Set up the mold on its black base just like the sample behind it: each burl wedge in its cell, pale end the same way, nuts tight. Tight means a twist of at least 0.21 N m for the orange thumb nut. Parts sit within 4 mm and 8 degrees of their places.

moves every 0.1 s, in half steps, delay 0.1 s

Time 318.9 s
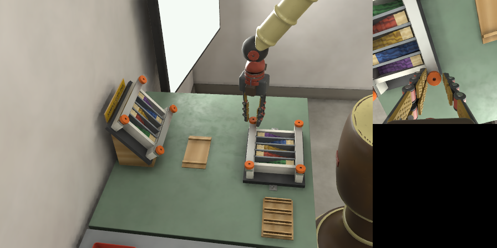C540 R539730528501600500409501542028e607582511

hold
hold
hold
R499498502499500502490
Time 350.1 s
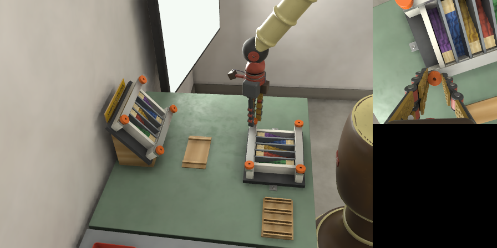C540 R539731528500600500438500422027e606581511

R502496501500614500500
R502496501500614500500
R502496501500614500500
R502496501500614500500
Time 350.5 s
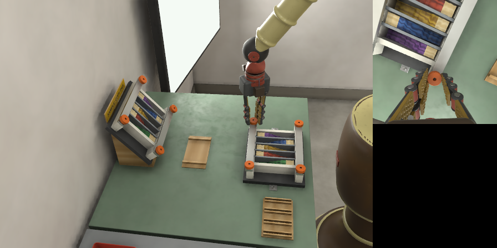C540 R539731528500600500400500493027e606581511

R502496501500614500500
R503496499498614499500
R503496499498614499500
R502498501498616499500
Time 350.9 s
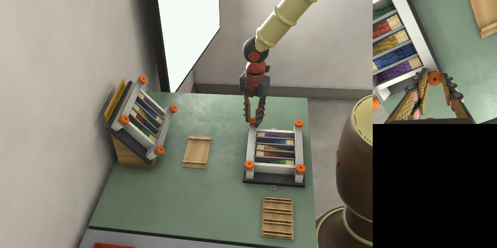C540 R539731529500600500427500569027e606581511

R502498501498616499500
R502498501498614499500
R502498501499614502500
R502498501499614502500
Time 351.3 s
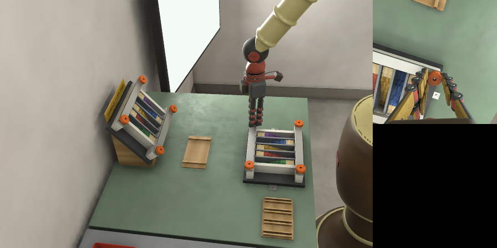C540 R540731529500600500502500600027e605581511

R500498500497614501500
R500498500498614499500
R500496500497616501500
R500498500499616502500
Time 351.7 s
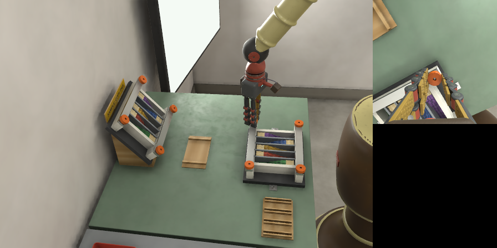C540 R540731528500600499568500574027e605582511

R500498500499610502500
R502496501500482500500
hold
hold
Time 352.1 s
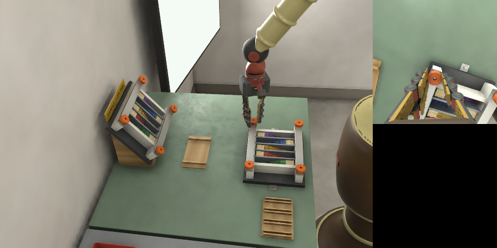C540 R540731528500600499595500530028e605581511

hold
hold
R501496503500546500500
R501496503500596500500
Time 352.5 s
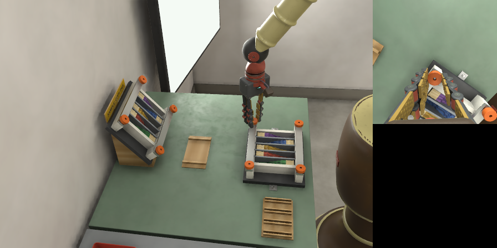C540 R540731528500600499590500544027e605581511

R501496503500620500500
R503496503500614500500
R503496503500574500500
R502496501500532500500
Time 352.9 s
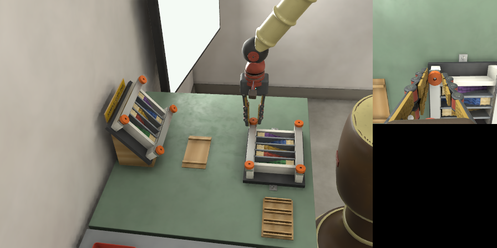C540 R540731528499600499595501469028e605581511

hold
hold
R502496501500502500514
R502496501500500500509
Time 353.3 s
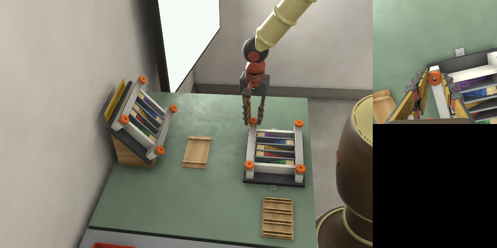C540 R540731528500600499593500463027e605581511

hold
hold
hold
hold
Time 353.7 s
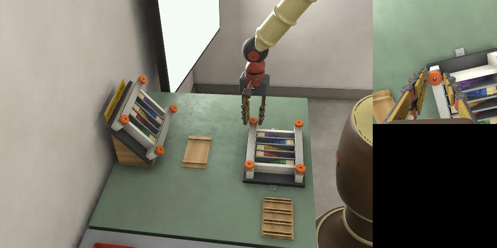C540 R540731528500600499593500463037e605581511

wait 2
R502480501
R503456499500492500540
R509424486500470500540
R524406471500446500540
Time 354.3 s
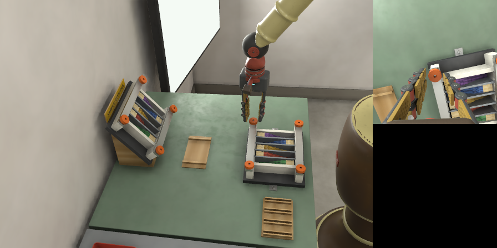C540 R541723527500600499596500472037e611578509

R541408443500428500540
R559424420500422500540
R566440401501420498540
R565446397501420498540
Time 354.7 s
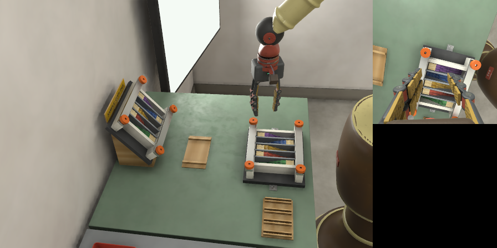C540 R551707512499600500597501525063e631569501

R562450400499420497540
R557452408496426499540
R544464429497444497540
R531476452497464497540
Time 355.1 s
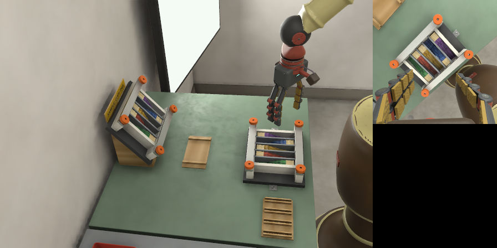C540 R563698493499600501572500569099e647566497

R516490476497482497533
R505496493
R502498501498500499500
hold
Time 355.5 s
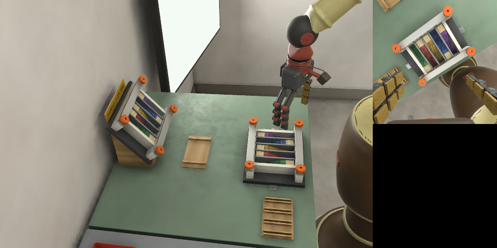C540 R564697490500600500567500575132e648566497

hold
hold
hold
hold
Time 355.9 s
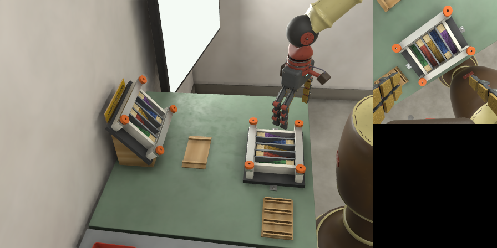C540 R564697490500600500567500575131e649566497

hold
hold
hold
hold
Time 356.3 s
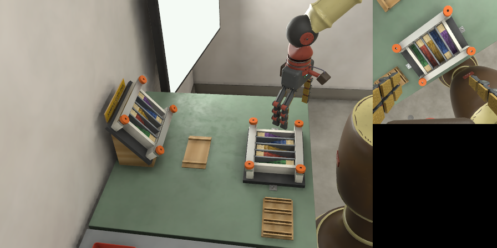C540 R564697490500600500567500575132e649566497

hold
hold
hold
hold
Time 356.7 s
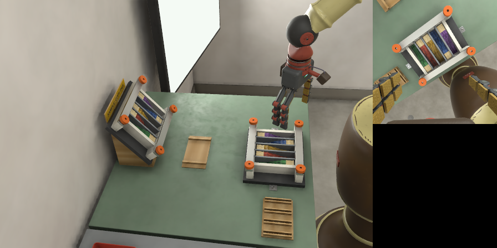C540 R564697490500600500567500575132e649566497

done
